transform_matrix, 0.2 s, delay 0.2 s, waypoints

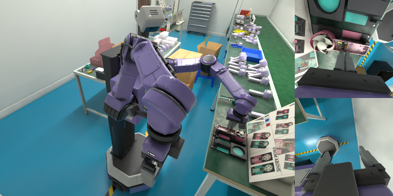R 368 -441 343, 0 0 -100, 0 -100 0, 94. L 584 141 61, -1 18 -98, -100 -7 0, 6. Base. Camera 433 -645 720, -37 70 -61, 87 50 5
right matrix: 1.000 0.000 0.000 0.368 0.000 -1.000 0.000 -0.441 0.000 0.000 -1.000 0.343; gripper: 0.094
left matrix: 0.067 -0.998 -0.013 0.584 -0.981 -0.068 0.180 0.141 -0.181 0.000 -0.984 0.061; gripper: 0.006
base: 0.000 0.000 0.000

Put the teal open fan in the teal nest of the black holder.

right matrix: 1.000 0.000 0.000 0.368 0.000 -1.000 0.000 -0.440 0.000 0.000 -1.000 0.343
left matrix: 0.295 -0.954 0.044 0.569 -0.950 -0.298 -0.090 0.194 0.098 -0.015 -0.995 0.096; gripper: 0.024
